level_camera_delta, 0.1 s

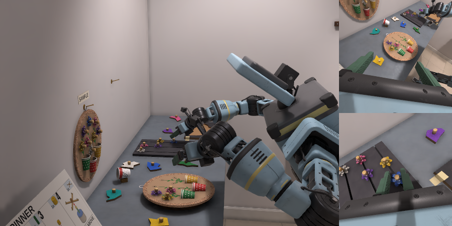R 17 670 2006, -64 63 43, 55 0 83, 27. L 68 457 1134, -29 58 76, 93 -1 36, 110. Base. Camera 1506, 0 26 97, 100 1 0

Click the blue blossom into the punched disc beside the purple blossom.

R500508500500500500496 L500500500 B500500500
